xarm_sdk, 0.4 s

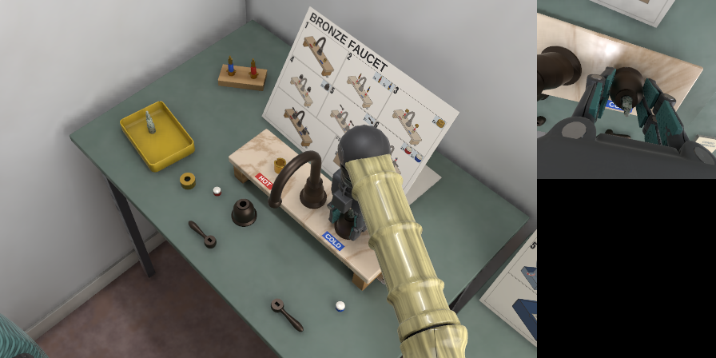R 605 -532 109, 0 0 -100, -50 -87 0, 44. Camera -13 -563 1129, 54 18 -82, 29 -96 -1
arm.set_servo_cartesian([605.3, -531.6, 108.9, -179.8, -0.2, -30.1])
arm.set_gripper_position(331)

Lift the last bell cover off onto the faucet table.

arm.set_servo_cartesian([605.3, -531.8, 126.5, -179.8, -0.1, -30.0])
arm.set_gripper_position(256)
